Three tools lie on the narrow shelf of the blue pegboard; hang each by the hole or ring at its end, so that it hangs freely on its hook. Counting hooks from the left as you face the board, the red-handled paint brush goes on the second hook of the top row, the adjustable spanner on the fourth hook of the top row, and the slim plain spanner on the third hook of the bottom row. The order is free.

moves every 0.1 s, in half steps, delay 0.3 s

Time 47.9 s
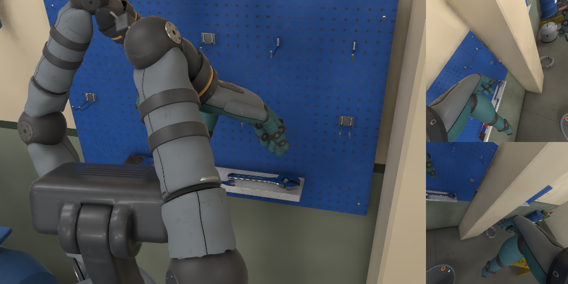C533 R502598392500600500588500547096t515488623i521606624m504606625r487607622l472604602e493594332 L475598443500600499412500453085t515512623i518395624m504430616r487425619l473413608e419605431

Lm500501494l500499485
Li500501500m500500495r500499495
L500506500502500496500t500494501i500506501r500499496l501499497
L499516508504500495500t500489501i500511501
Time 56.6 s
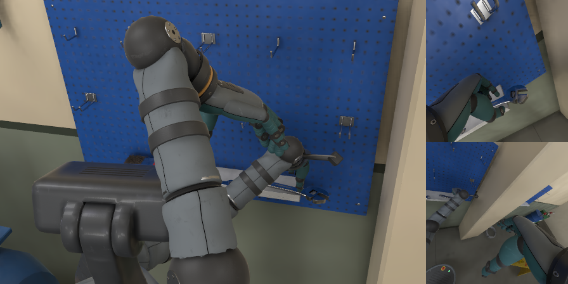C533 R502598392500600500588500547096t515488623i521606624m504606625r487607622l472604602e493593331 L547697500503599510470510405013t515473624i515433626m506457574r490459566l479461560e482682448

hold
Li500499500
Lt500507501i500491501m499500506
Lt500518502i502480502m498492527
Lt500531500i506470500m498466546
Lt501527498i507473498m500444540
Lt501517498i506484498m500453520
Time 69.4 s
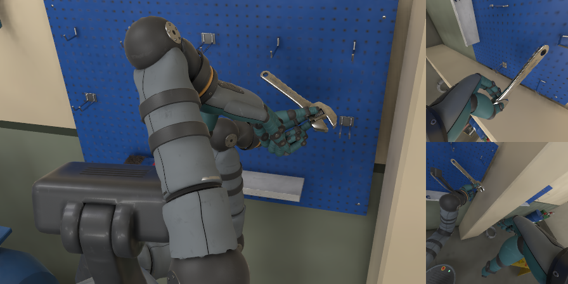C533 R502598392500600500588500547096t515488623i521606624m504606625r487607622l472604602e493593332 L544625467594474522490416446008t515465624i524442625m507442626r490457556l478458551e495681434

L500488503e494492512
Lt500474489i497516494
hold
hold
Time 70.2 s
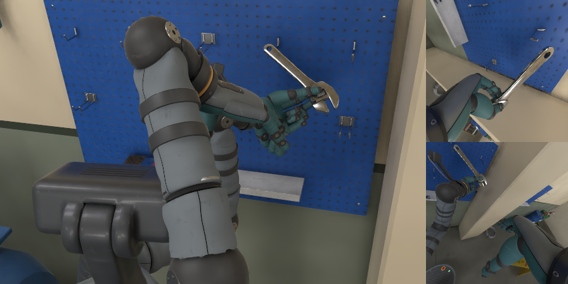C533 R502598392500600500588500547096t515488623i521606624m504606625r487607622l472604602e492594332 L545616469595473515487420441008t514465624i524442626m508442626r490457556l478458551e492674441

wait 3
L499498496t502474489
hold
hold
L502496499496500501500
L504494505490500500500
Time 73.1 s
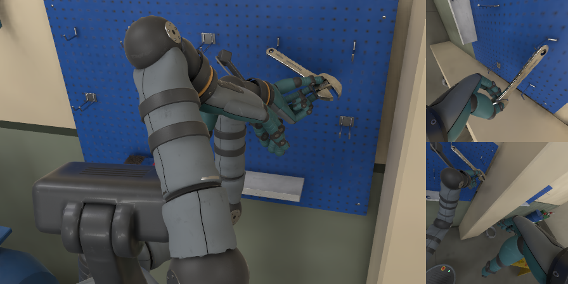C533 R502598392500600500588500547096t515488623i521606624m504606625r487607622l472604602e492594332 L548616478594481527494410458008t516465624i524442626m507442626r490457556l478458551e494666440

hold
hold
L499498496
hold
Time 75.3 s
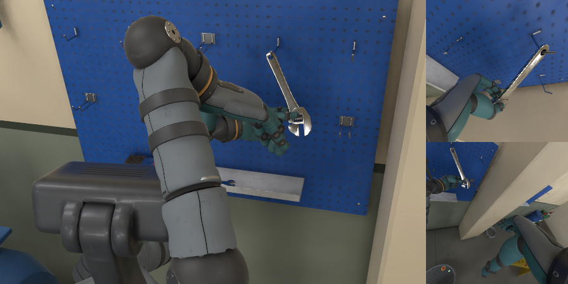C533 R502598392500600500588500547096t515488623i521606624m504606625r487607622l472604602e493593331 L538640490599494485484459411008t516465624i524442626m507443626r490457556l478458551e469693450

L481510536529498516500
L481506536527498517500
L481504536524498520500
L480502537521496519500
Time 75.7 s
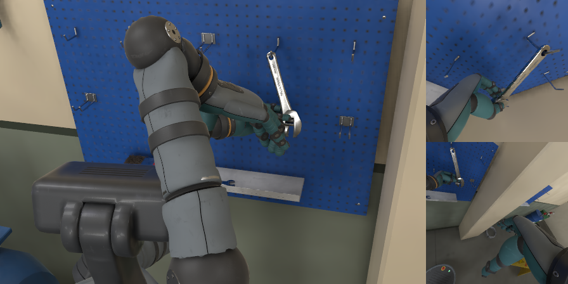C533 R502598392500600500588500547096t515488623i521606624m504606625r487607622l472604602e493593331 L534645498598509483485479404008t516465624i524442626m507442626r490457556l478458551e461693453

L480500534520496520500
L482498530516496518500
L484496526512496513500
L491498511509498509500
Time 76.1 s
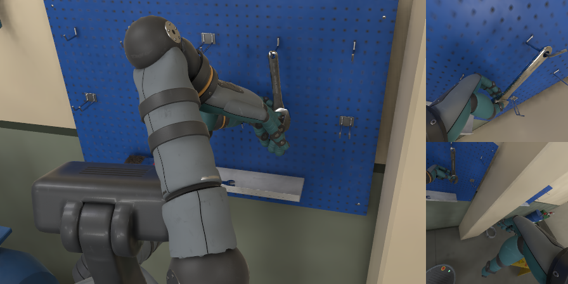C533 R502598392500600500588500547096t515488623i521606624m504606625r487607622l472604602e493593331 L530647507596526487489494401008t515465624i524442626m508442626r490457556l478458551e456689457

hold
L499498496500500500500
Lt504473489m498515492
Lt503480492i497512495m498511494
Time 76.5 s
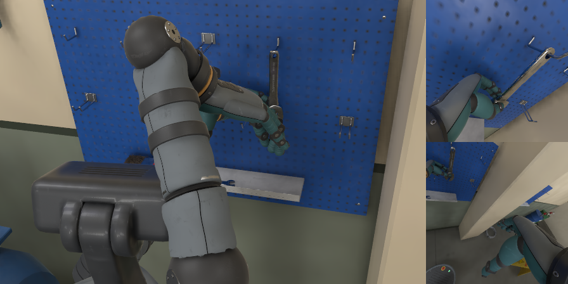C533 R502598392500600500588500547096t515488623i521606624m504606625r487607622l472604602e493593331 L527648512593536491490501400008t515466624i524443626m508442626r490457556l478458551e454685459

Lt501493498i499504498m499504498
Lt500501500i500499500m500499500
Li500498500m501498500
Lt500501500i500498500m500498500
Lt500501500i500498500m500498500
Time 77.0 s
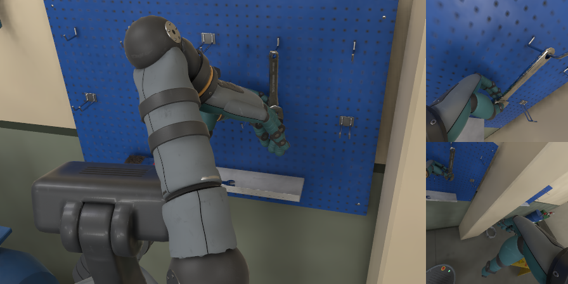C533 R502598392500600500588500547096t515488623i521606624m504606625r487607622l472604602e493593331 L528648512593536491490500400010t515467624i524442625m507442626r490457556l478458551e454685459

L499500496t500505500i500494500m500494500r500501501l500501501
Lt500510500i500490500m500489499r500501502l500500503
Lt500510500i500489500m499489499r500502506l501502505
Lt500506500r500501504l501501503
Lr500503504l501502504
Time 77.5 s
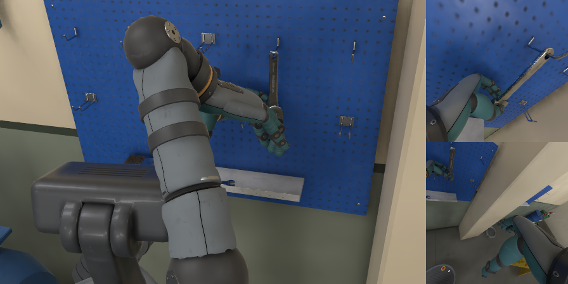C533 R502598392500600500588500547096t515488623i521606624m504606625r487607622l472604602e493593331 L528648512593535491491501400020t515471625i524437626m508436626r490458556l478459552e454685459

Lr500502503
L496498495r500501503
L486494498m500501500l500500502
L472488503r500499501
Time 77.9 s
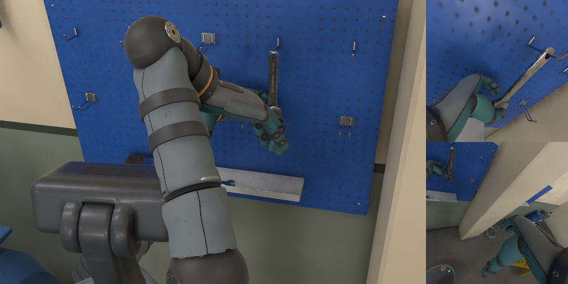C533 R502598392500600500588500547096t515488623i521606624m504606625r487607622l472604602e493593331 L528648512593536491491500400037t515479625i524427626m507427625r490461562l479461557e454685459

L457482506r500499501
L449478508500500503500r500499501
L445486503501500512500r500499501
L446496500504502522500
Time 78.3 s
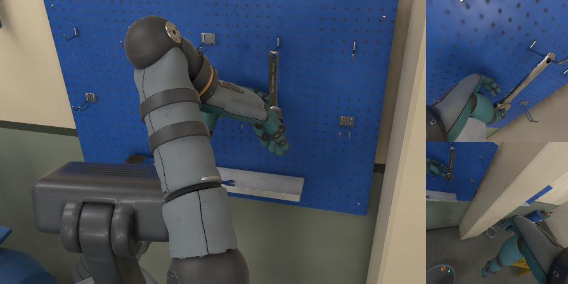C533 R502598392500600500588500547096t515488623i521606624m504606625r487607622l472604602e493593331 L524646513593536491491500400037t515479625i524427626m507428625r490461565l479461559e452684460

L452510495507502530500
L460520492507502534500t500496500i500504500m500503500
L463528493507504534500t501494499i499503499m500502499
L464532494507504534500t500498500i500502500m500502500
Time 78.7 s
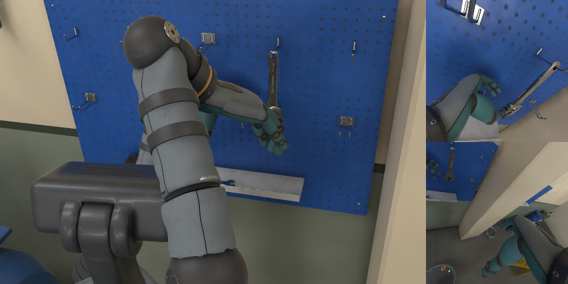C533 R502598392500600500588500547096t515488623i521606624m504606625r487607622l472604602e493593331 L512645514588546491490501401036t515479625i524427626m507428625r490460566l479461559e446680462

L466540497507506534500t500497500i500502500m500501500
L467546499507506534500t501490498i499506499m500505499r500500498l500500498
L470554499507508534500t500499500i500501500m500501500r500500501l501500500
L474558502509508536500t501492498i500504499m500504499r500500499l500500499
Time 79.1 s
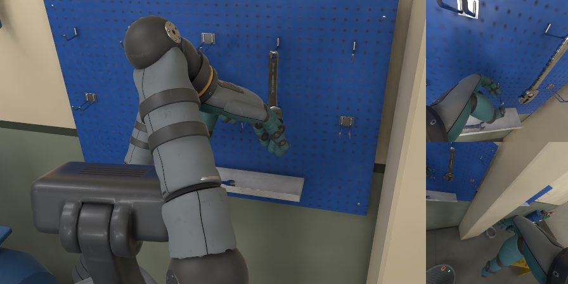C533 R502598392500600500588500547096t515488623i521606624m504606625r487607622l472604602e493593331 L503653513573568492487503401030t515475624i524430625m507430625r490459566l479461559e439676463

L479562505507508534500t499504501i501499501m500499501r500500501l500500501
L483566507507508534500
L489572508509506533500
L494574509509506533500
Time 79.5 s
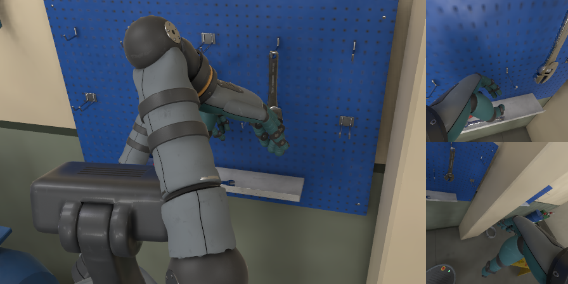C533 R502598392500600500588500547096t515488623i521606624m504606625r487607622l472604602e493593331 L496666515551586493480504402019t516468623i524435625m507434624r490460565l479461559e434676463

L498576511509506536500t500501500
L502576513510504535500
L505568511509502530500
L507560507506502525500
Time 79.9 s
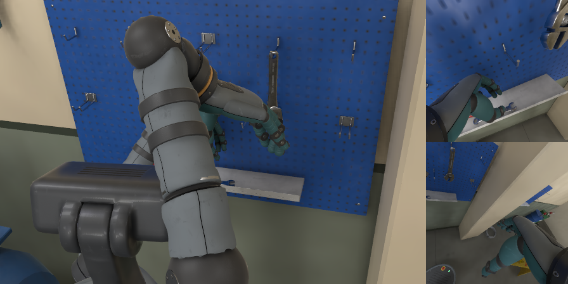C533 R502598392500600500588500547096t515488623i521606624m504606625r487607622l472604602e493593331 L493683518527596496474503404025t515473624i524433626m507432625r490460566l479461559e431678462

L506542505504502519500
L504526502504500512500
L502512499504500505500
hold
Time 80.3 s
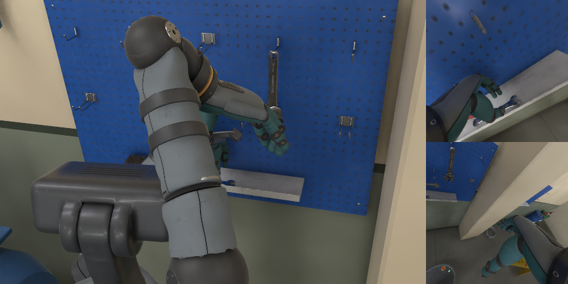C533 R502598392500600500588500547096t515488623i521606624m504606625r487607622l472604602e493593331 L494698521505600500471501404026t515473624i524433626m507432625r490460566l479461559e434680462

hold
hold
hold
L499506498498500501500
L500512500
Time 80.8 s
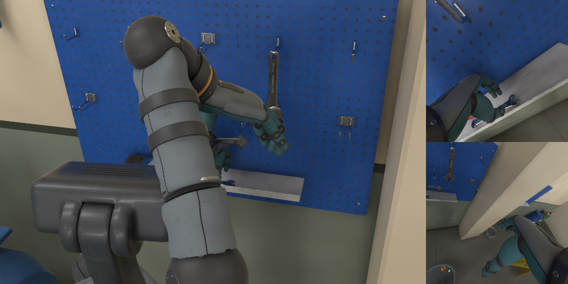C533 R502598392500600500588500547096t515488623i521606624m504606625r487607622l472604602e493593331 L494701521501600502471502404026t515473624i524433626m507432625r490460566l479461559e436681462

L500516500497500500500
L499518498
L499516498
L500512497t500497500i500504500m500503500
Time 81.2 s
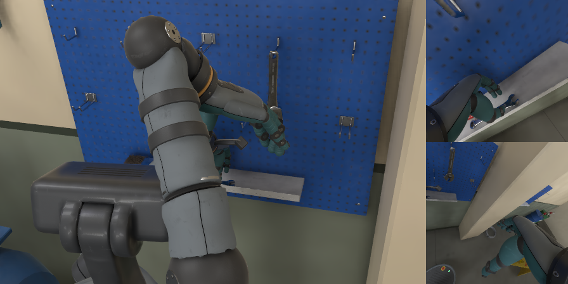C533 R502598392500600500588500547096t515488623i521606624m504606625r487607622l472604602e493593331 L494703522500600501471501404026t515473624i524433626m507432625r490460566l479461559e436681462

Lt500495500i500505500m500505500
L502500496m500505500
L509500496t500497499i499503499m500502499
L520500493t501493498i499505498m500503498r500500498l500499498
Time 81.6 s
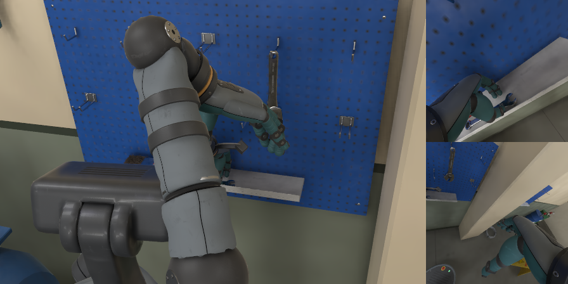C533 R502598392500600500588500547096t515488623i521606624m504606625r487607622l472604602e493593331 L494706522500600500471500404023t515472624i524435626m507434625r490460566l479461559e436682461

L530498491t501492498m500503499r500500497l501500497
L539498486l501499497
L546500482r500500497l501499498
L554500479i500502500r499500497l500500498
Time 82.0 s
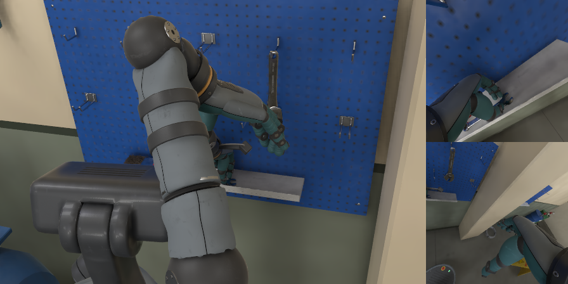C533 R502598392500600500588500547096t515488623i521606624m504606625r487607622l472604602e493593331 L498707522500600500471500404011t515466623i523441624m507439624r490460565l478460558e439683461

L558500478l500500498
L558500478t501500500r500500497l500500498
L556500479t501501500i500501500m500499500l500499498
L556502479t501503501r500499499
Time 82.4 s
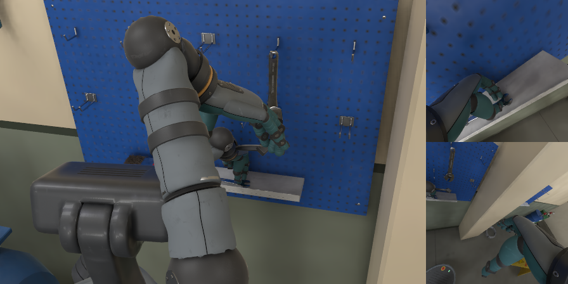C533 R502598392500600500588500547096t515488623i521606624m504606625r487607622l472604602e493593331 L509706519500600500471500404007t515462622i524441625m506440624r490460561l479460555e448683461

L558502478i500499500l500500501
L557502476i500498500r500499501
L558502478m500500501r500500502l500501502
L558500478i500501500r500500502
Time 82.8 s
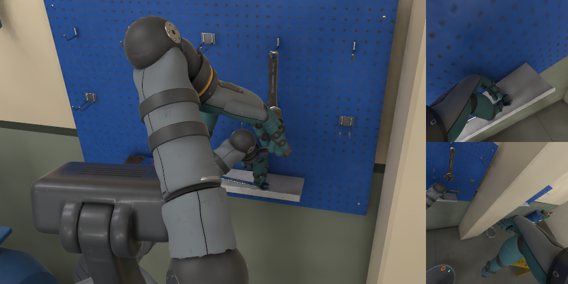C533 R502598392500600500588500547096t515488623i521606624m504606625r487607622l472604602e493593331 L522706515500600500471500404008t515464623i524442625m507440624r490459559l478459553e459683459

L558500478t500499500
L556500479i500500501
L554500479t501500500l501500500
L549502479t501501500
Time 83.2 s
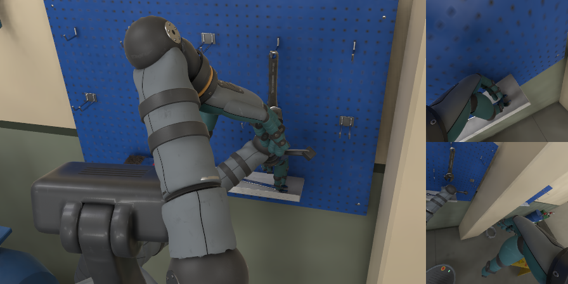C533 R502598392500600500588500547096t515488623i521606624m504606625r487607622l472604602e493593331 L535706511500600500471500404010t515465623i523441625m507439625r490459561l478460555e471680456

L538502477500504500500m500499500r500500501l501500501
L527502476500508500500i500498500r500500502
L518502474500512500500t500501501i500497500l500500502
L510500473500514500500r500501502
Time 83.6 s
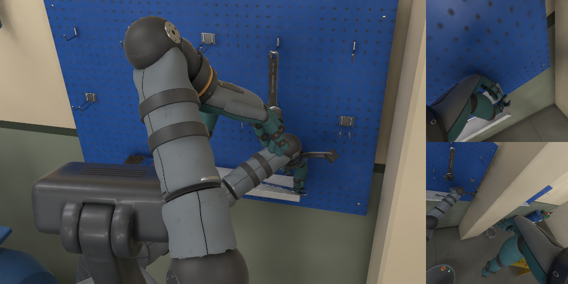C533 R502598392500600500588500547096t515488623i521606624m504606625r487607622l472604602e493593332 L547706507500600500470500404010t515466623i523442625m507440625r490459561l479460555e482674451

L507500473500514500500
L508498474502512499500
L510498476502510499500
L506498481500508500500l500500501
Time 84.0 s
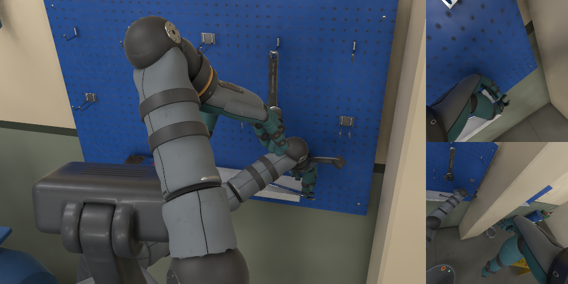C533 R502598392500600500588500547096t515488623i521606624m504606625r487607622l472604602e492593332 L551707503500600500463500407012t515466624i523439625m507439625r490459563l479460557e484675449

L503498488
L500496493500502500500r500500501
L495488496
L492476499
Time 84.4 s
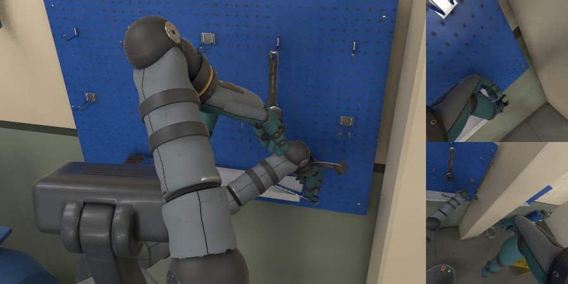C533 R502598392500600500588500547096t515488623i521606624m504606625r487607622l472604602e492593332 L554707498500600500455500411013t515467624i523439625m507439625r490460564l479460558e483677449

L491468494505500496500t500501500r500500501l500500501
L491462491513500493500e484504512
L491468491513500493500
L494478492509500496500l501501501
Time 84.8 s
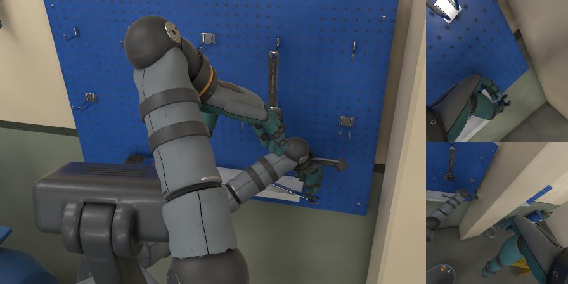C533 R502598392500600500588500547096t515488623i521606624m504606625r487607622l472604602e492593332 L553703498500600501455501411013t515467624i523439625m507439625r490460565l478460558e483676449

L497490492505500496500
hold
L498498497
hold
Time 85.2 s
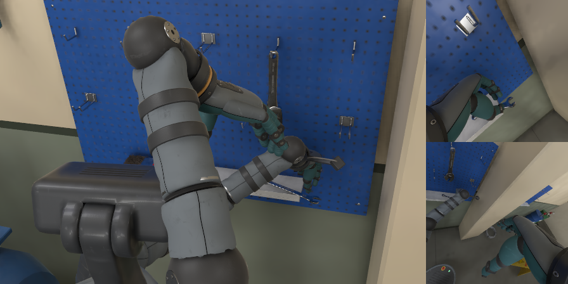C533 R502598392500600500588500547096t515488623i521606624m504606625r487607622l472604602e492593332 L552698497505599509455510411014t515468624i523439625m507439625r490460566l479461560e480678451

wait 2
L497496492498496497500t500503500i500497500m500497500
L493492487494490492500t500507500i500493500m500493500
L490490480489484485500
L487490475484480482500
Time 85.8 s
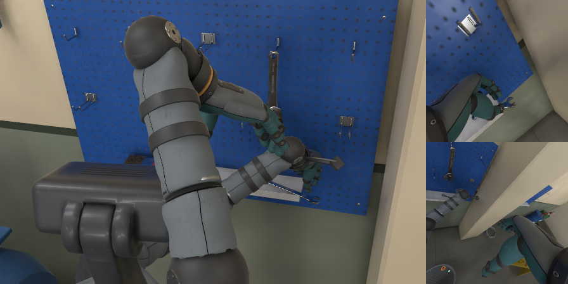C533 R502598392500600500588500547096t515488623i521606624m504606625r487607622l472604602e492594332 L552697497505599509455510411014t515468624i523439625m507439625r490460566l479461560e479678451

L487490475483480480500
L487492475482478478500
L488494477482478478500
L486496478483478480500
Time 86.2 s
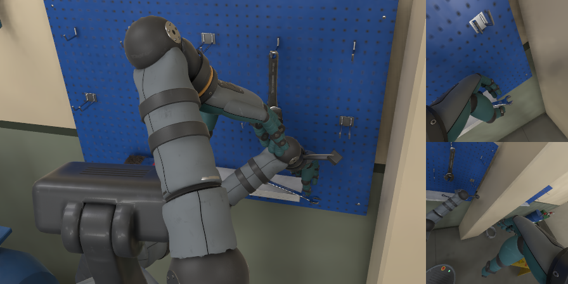C533 R502598392500600500588500547096t515488623i521606624m504606625r487607622l472604602e492593332 L551696494515599503466507406027t515474624i523432625m507432625r490460566l479461560e477681451

L486498478483478480500
L488498479482478478500
L489500481482478478500
L489502481482478478500
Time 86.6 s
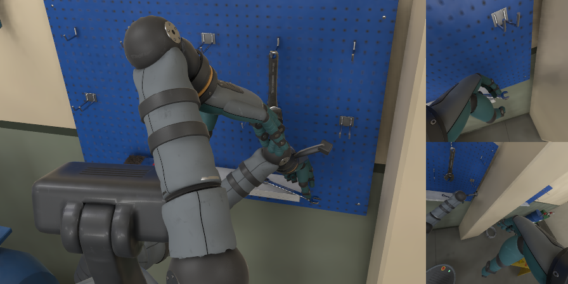C533 R502598392500600500588500547096t515488623i521606624m504606625r487607622l472604602e492594332 L549695489530595494481500402028t515475624i523432625m507432625r490460566l479461560e475686451

L489504481484478477500
L488504484485478479500
L488506484483478480500
L489508485482478478500e489522488
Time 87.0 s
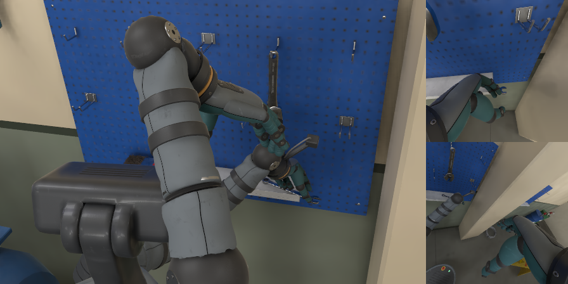C533 R502598392500600500588500547096t515488623i521606624m504606625r487607622l472604602e493594332 L547694485549586488499487401028t515475624i523432625m507432625r490460566l479461560e473692449

L491510487482478478500
L489510488483478480500
L492510489483478480500
L493510490482478478500
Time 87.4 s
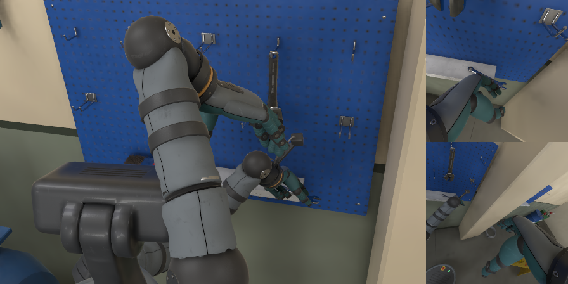C533 R502598392500600500588500547096t515488623i521606624m504606625r487607622l472604602e493593331 L546695482563577488512475404028t515475624i523432625m507432625r490460566l479461560e470698446

L493512490482478478500
L491512491483478480500
L493512493483478480500
L495514494483478480500
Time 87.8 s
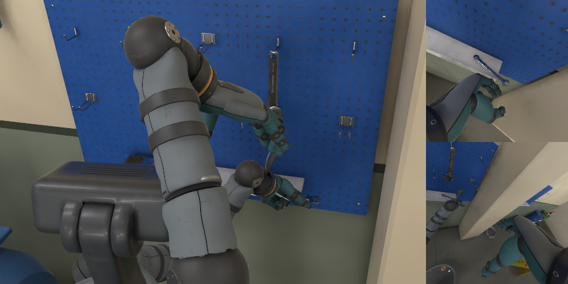C533 R502598392500600500588500547096t515488623i521606624m504606625r487607622l472604602e493593331 L544698480578562491523458413028t515475624i523432625m507432625r490460566l479461560e468704441

L496514495482476478500
L496514495482476478500
L496514495483478480500
L496514498483478480500e490516483
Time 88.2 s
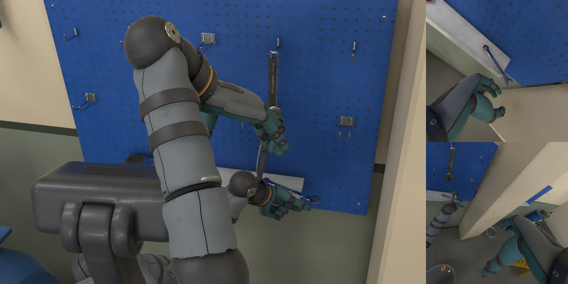C533 R502598392500600500588500547096t515488623i521606624m504606625r487607622l472604602e493593331 L544700480588547498529442424028t515475624i523432625m507432625r490460566l479461560e467710435

L497512500483476480500e483512493
L497512500483476480500e484510495
L500512500482478478500e487510492
L500512500482478478500e495510486
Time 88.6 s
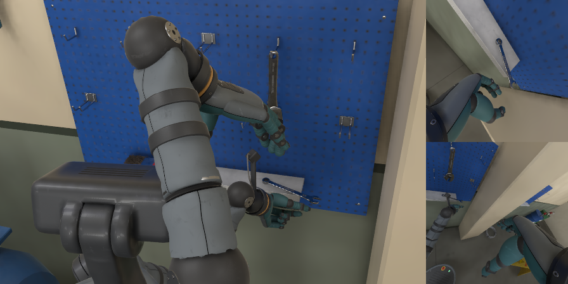C533 R502598392500600500588500547096t515488623i521606624m504606625r487607622l472604602e493593332 L543703480594533509531428438028t515475624i523432625m507432625r490460566l479461560e467714428

L501512502482478481500e499508486
L502512503482478481500e497504490
L502510503482478481500e502504486
L502510503482478481500e511506477
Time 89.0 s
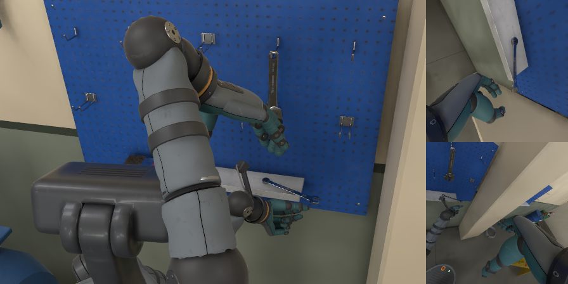C533 R502598392500600500588500547096t515488623i521606624m504606625r487607622l472604602e493593332 L543706481595519523528415455028t515475624i523432625m507432625r490460566l479461560e464717426

L504508505480476480500e517504475
L505506506480476480500
L506506508482476481500
L506506508482478481500
